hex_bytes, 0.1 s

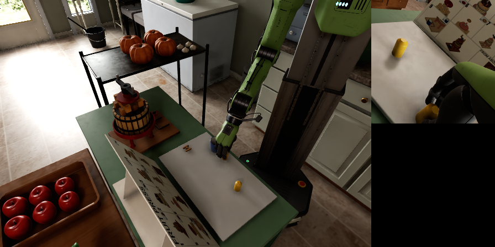R 157 726 594, 0 100 0, -63 0 -78, 22, tips 15 28 124, 24 65 125, 6 64 125, -10 40 66. Base. Camera 771, -1 68 73, 100 2 0

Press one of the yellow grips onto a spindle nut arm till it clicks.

800800800800800800CDE8017D98018007ED80080081F802800800800800800800
